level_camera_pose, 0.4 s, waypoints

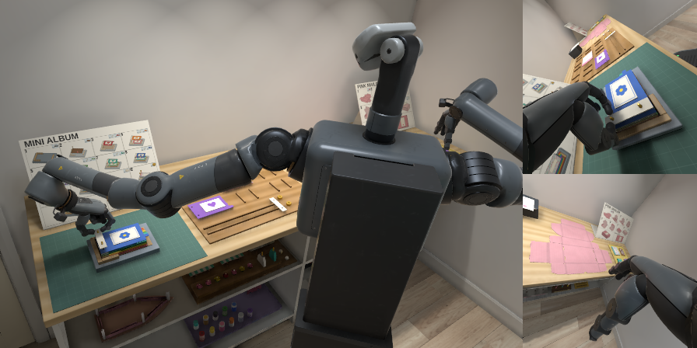R 653 509 1123, 0 100 0, 22 0 98, 96, tips 17 -13 122, 29 106 123, 6 107 125, -18 107 121. L -451 780 871, 0 100 1, -74 0 -68, 6, tips 17 -30 108, 25 -60 109, 6 -45 64, -14 -42 57. Base. Camera 847, 4 52 85, 100 -7 0
R663627531500600500522500598096t500500500i500500500m500500500r500500500 L387695468500600501426500432006t500500500i500500500m500500500r500500500 B500500500

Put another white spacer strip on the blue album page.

L387699468500600501426500432000t501493497i500506498
